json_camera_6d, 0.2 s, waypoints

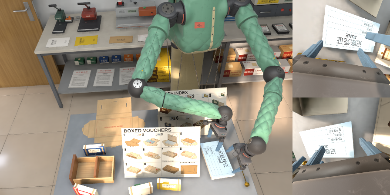R 396 263 1544, -15 84 52, -20 -54 82, 110. L 472 353 1451, -35 55 76, -10 -83 56, 110. Base. Camera 1372, -5 -70 -72
{"right": {"position": [0.396, 0.263, 1.544], "rotation": [-0.967, -0.019, -0.255, -0.205, -0.540, 0.816], "gripper": 0.110}, "left": {"position": [0.472, 0.353, 1.451], "rotation": [-0.930, -0.119, -0.347, -0.101, -0.825, 0.555], "gripper": 0.110}, "base": [0.000, 0.000, 0.000]}

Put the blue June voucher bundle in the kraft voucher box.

{"right": {"position": [0.373, 0.289, 1.549], "rotation": [-0.967, -0.019, -0.255, -0.205, -0.540, 0.816], "gripper": 0.110}, "left": {"position": [0.449, 0.378, 1.456], "rotation": [-0.929, -0.118, -0.349, -0.103, -0.826, 0.555], "gripper": 0.110}, "base": [0.000, 0.000, 0.001]}
